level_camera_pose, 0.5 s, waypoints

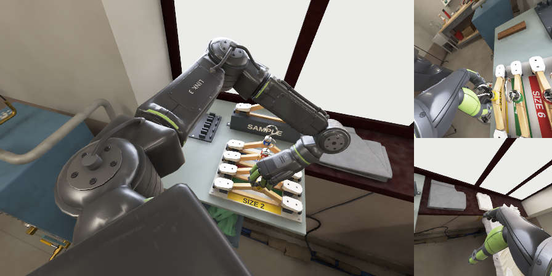R 515 249 154, 0 100 0, 81 0 59, 96, tips 15 -12 123, 21 106 124, 4 106 125, -13 107 122, -28 104 102. L 175 504 283, 0 100 1, 98 0 17, 41, tips 15 -19 124, 24 -75 125, 6 -74 125, -10 -40 65, -21 -38 58. Base. Head 54 48. Camera 648, 0 74 67, 100 0 0
R629562288500600500581500559096t500500500i500500500m500500500r500500500l500500500 L544626321500600501598500517041t500500500i500500500m500500500r500500500l500500500 B500500500 E500500

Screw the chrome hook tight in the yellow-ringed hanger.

R629562289500600500581500559096 L544626322500600501528499596041i500499500m500500499l500499501 B499500500
